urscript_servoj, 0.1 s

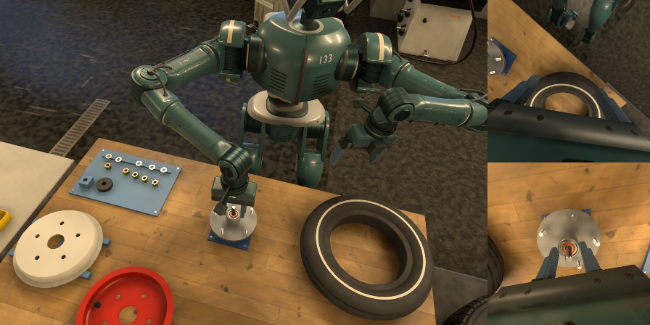R joints 100 36 -108 96 -83 77 62, 480 -158 94, 0 0 -100, -8 -100 0, 41. L joints 93 50 -73 121 -72 98 -91, 355 156 219, -7 -15 -99, -28 95 -13, 110. Torso joints 399. Base. Camera 981 -126 894, -65 -2 -76, -8 100 5
servoj([1.7474, 0.6338, -1.8808, 1.6811, -1.4460, 1.3500, 1.0871]) # right
rq_move(161) # right
servoj([1.6247, 0.8800, -1.2798, 2.1070, -1.2550, 1.7114, -1.5806]) # left
rq_move(0) # left
set_torso([0.399])
set_base([0.000, 0.000, 0.0000])

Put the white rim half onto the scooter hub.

servoj([1.7491, 0.6343, -1.8800, 1.6824, -1.4449, 1.3514, 1.0876]) # right
servoj([1.7219, 0.8107, -1.3859, 2.1099, -1.2730, 1.7085, -1.5377]) # left
set_base([0.000, 0.000, 0.0001])
